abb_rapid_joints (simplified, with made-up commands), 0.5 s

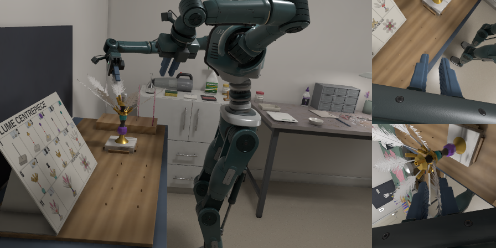R joints 77 14 -77 49 124 -80 7, 546 19 276, -29 72 -64, 24 -59 -77, 18. L joints 34 118 -42 96 -33 78 97, 325 490 408, 24 -51 -83, -90 -44 1, 18. Torso joints 491. Base. Camera 318 1445 548, -7 -95 -30, -99 4 11
T_ROB_R: MoveAbsJ [76.8,13.7,-77.3,49.3,124.2,-79.8,6.9], v10, fine, tool0;
T_ROB_R: g_MoveTo 18.1;
T_ROB_L: MoveAbsJ [34.0,118.1,-41.8,95.5,-33.3,78.0,97.5], v10, fine, tool0;
T_ROB_L: g_MoveTo 18.1;
Set_torso [490.7];
Set_base [0.0,0.0,0.0];

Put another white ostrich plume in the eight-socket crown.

T_ROB_R: MoveAbsJ [83.7,19.0,-77.2,47.8,121.7,-87.8,-5.3], v200, fine, tool0;
T_ROB_R: g_MoveTo 32.1;
